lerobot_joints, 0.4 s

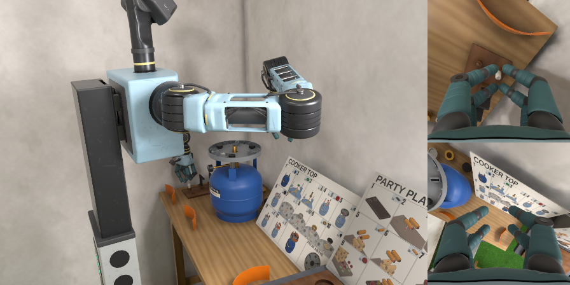R joints 87 47 -76 117 -98 90 -45, 461 -117 1120, 25 12 -96, 42 -91 0, 32, tips 19 -24 131, 19 24 131, -19 24 131, -19 -24 131. L joints 35 81 -84 91 78 -42 -52, 314 478 768, 0 0 -100, -39 92 0, 5, tips 19 13 128, 19 -9 126, -19 -8 126, -19 8 126. Torso joints 788. Base. Camera -208 -1041 1466, 39 87 -31, 90 -42 -5
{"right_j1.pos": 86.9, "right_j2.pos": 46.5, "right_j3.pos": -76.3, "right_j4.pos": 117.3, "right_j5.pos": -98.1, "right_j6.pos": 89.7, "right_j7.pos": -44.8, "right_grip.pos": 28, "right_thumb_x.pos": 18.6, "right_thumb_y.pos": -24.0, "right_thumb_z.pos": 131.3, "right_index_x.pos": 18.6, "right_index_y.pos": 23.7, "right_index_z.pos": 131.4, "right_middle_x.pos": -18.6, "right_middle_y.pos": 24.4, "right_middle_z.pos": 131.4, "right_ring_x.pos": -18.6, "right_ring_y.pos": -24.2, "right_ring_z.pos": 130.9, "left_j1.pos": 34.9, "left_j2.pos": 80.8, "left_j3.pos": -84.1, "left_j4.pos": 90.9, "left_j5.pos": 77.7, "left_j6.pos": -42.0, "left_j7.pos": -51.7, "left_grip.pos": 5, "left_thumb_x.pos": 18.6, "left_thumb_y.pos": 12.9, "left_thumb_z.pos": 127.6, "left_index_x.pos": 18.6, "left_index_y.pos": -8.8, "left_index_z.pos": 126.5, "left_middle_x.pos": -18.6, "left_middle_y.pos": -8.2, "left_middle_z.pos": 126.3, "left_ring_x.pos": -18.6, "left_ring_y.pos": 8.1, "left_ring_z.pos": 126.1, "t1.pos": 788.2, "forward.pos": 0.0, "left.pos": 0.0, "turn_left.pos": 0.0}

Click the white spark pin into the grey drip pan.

{"right_j1.pos": 86.9, "right_j2.pos": 46.5, "right_j3.pos": -76.3, "right_j4.pos": 117.3, "right_j5.pos": -98.1, "right_j6.pos": 89.7, "right_j7.pos": -44.8, "right_grip.pos": 28, "right_thumb_x.pos": 19.1, "right_thumb_y.pos": -23.4, "right_thumb_z.pos": 131.5, "right_index_x.pos": 18.6, "right_index_y.pos": 23.5, "right_index_z.pos": 131.4, "right_middle_x.pos": -18.6, "right_middle_y.pos": 24.3, "right_middle_z.pos": 131.5, "right_ring_x.pos": -18.6, "right_ring_y.pos": -24.4, "right_ring_z.pos": 130.6, "left_j1.pos": 33.1, "left_j2.pos": 77.1, "left_j3.pos": -84.8, "left_j4.pos": 86.4, "left_j5.pos": 77.3, "left_j6.pos": -39.4, "left_j7.pos": -52.0, "left_grip.pos": 19, "left_thumb_x.pos": 18.6, "left_thumb_y.pos": 19.1, "left_thumb_z.pos": 131.3, "left_index_x.pos": 18.6, "left_index_y.pos": -18.9, "left_index_z.pos": 131.3, "left_middle_x.pos": -18.6, "left_middle_y.pos": -19.3, "left_middle_z.pos": 131.1, "left_ring_x.pos": -18.6, "left_ring_y.pos": 19.3, "left_ring_z.pos": 131.0, "t1.pos": 788.2, "forward.pos": 0.0, "left.pos": 0.1, "turn_left.pos": 0.0}
